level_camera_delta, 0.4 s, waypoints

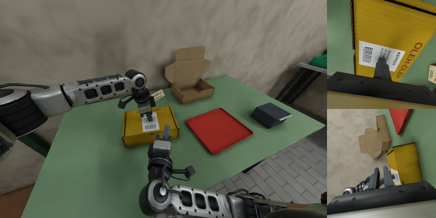R 14 338 260, 16 11 98, 2 99 -12, 12. L -64 381 366, 17 98 4, -19 -1 98, 0. Base. Head -12 41. Camera 1253, 0 66 75, 100 0 0

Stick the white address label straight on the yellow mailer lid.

R499500500500500500500 L507491465499501500501 B500500500 E499500
